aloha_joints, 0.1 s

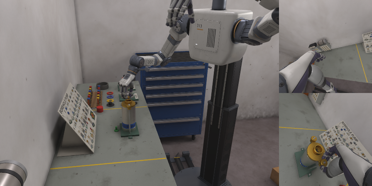R joints -14 39 0 121 33 -65 11, 430 -313 1007, 0 1 -100, 99 16 0, 20, tips 16 30 124, 24 63 125, 7 65 125, -10 41 58, -21 40 53. L joints 117 45 -76 101 85 -98 55, 530 191 1496, 0 0 -100, -100 0 0, 96, tips 15 12 123, 21 -106 124, 4 -106 125, -13 -107 122, -28 -104 102. Torso joints 915. Base. Camera 1175 794 1589, -56 -74 -39, -80 61 -1
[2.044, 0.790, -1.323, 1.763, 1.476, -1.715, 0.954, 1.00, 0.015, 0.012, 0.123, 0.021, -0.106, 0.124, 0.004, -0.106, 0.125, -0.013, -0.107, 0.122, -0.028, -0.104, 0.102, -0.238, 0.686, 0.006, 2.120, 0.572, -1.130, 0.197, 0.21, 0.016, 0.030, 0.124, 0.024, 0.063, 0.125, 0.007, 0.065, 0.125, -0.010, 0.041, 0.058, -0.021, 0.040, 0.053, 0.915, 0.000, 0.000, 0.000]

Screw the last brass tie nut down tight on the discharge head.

[2.046, 0.785, -1.324, 1.758, 1.475, -1.716, 0.952, 1.00, 0.015, 0.012, 0.123, 0.021, -0.106, 0.124, 0.004, -0.106, 0.125, -0.013, -0.107, 0.122, -0.028, -0.104, 0.102, -0.183, 0.419, -0.018, 2.176, 0.071, -1.401, 0.601, 0.06, 0.016, 0.040, 0.120, 0.023, 0.058, 0.123, 0.006, 0.061, 0.123, -0.010, 0.041, 0.056, -0.021, 0.041, 0.051, 0.914, 0.000, 0.000, 0.000]
